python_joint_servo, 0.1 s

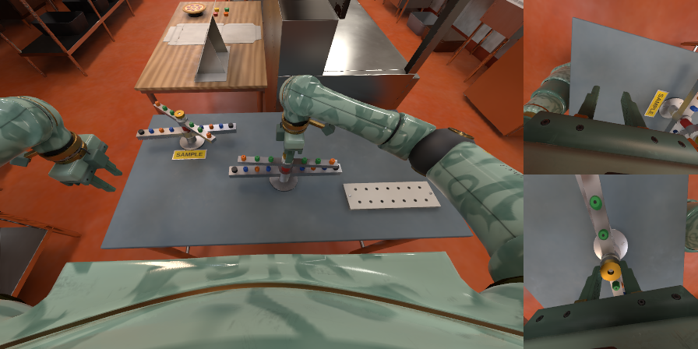R joints 64 24 -72 96 106 -121 20, 446 -96 159, 0 0 -100, -100 6 0, 33. L joints 19 72 -21 118 112 -115 -18, 350 396 187, 0 -2 -100, 100 1 0, 39. Torso joints 445. Base. Camera 102 -2 616, 51 -1 -86, -3 -100 0
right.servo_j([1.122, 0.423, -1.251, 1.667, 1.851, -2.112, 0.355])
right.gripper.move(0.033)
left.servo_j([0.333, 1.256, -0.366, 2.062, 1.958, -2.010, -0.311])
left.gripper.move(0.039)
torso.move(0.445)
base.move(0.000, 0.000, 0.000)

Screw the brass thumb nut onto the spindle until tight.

right.servo_j([1.164, 0.433, -1.306, 1.671, 1.850, -2.054, 0.833])
right.gripper.move(0.000)
left.servo_j([0.333, 1.258, -0.365, 2.062, 1.960, -2.009, -0.312])
